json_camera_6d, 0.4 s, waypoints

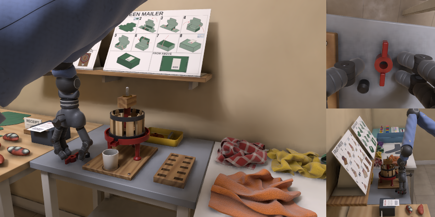R -333 167 799, -3 97 24, -96 -10 26, 46, tips 0 -35 177, 15 33 178, -15 33 178. Base. Camera 395, 3 -97 -24
{"arm": {"position": [-0.333, 0.167, 0.799], "rotation": [-0.275, 0.220, -0.936, -0.961, -0.098, 0.260], "gripper": 0.046, "thumb": [0.000, -0.035, 0.177], "index": [0.015, 0.033, 0.178], "middle": [-0.015, 0.033, 0.178]}, "base": [0.000, 0.000, 0.000]}

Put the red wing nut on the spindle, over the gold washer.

{"arm": {"position": [-0.334, 0.177, 0.800], "rotation": [-0.274, 0.221, -0.936, -0.961, -0.098, 0.258], "gripper": 0.043, "thumb": [0.000, -0.031, 0.177], "index": [0.015, 0.029, 0.178], "middle": [-0.015, 0.029, 0.178]}, "base": [0.000, 0.000, 0.000]}
